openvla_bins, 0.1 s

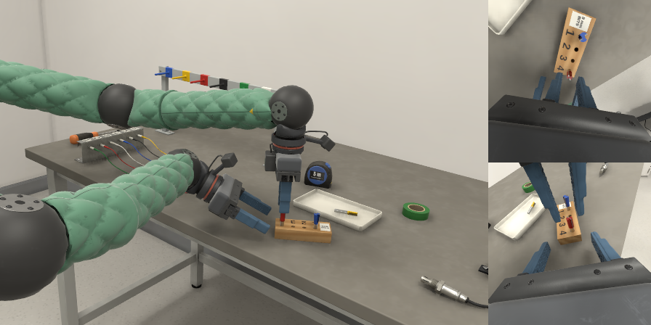R 43 120 1040, 86 51 10, -9 34 -94, 79. L 84 87 1015, -4 94 35, -1 35 -94, 28. Camera 509, 5 -94 -35

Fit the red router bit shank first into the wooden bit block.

123 119 122 128 128 128 182 129 117 124 128 128 128 64
